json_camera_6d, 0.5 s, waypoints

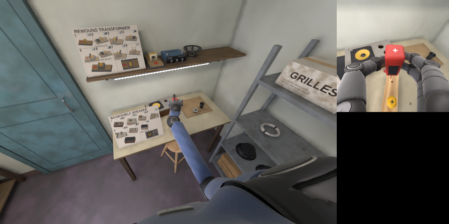R 54 -88 1074, 2 -24 97, 100 -1 -3, 35, tips 0 -27 175, 15 30 178, -15 30 178. Base. Head -20 44. Camera 1753, 0 -71 -70
{"arm": {"position": [0.054, -0.088, 1.074], "rotation": [-0.020, -0.971, -0.239, 1.000, -0.014, -0.025], "gripper": 0.035, "thumb": [0.000, -0.027, 0.175], "index": [0.015, 0.030, 0.178], "middle": [-0.015, 0.030, 0.178]}, "base": [0.000, 0.000, 0.000], "head": [-0.346, 0.776]}

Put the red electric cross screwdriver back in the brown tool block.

{"arm": {"position": [0.066, -0.074, 1.076], "rotation": [0.004, -0.975, -0.221, 0.998, 0.016, -0.055], "gripper": 0.021, "thumb": [0.000, 0.005, 0.161], "index": [0.015, 0.002, 0.168], "middle": [-0.015, 0.002, 0.168]}, "base": [0.000, 0.000, 0.000], "head": [-0.342, 0.776]}
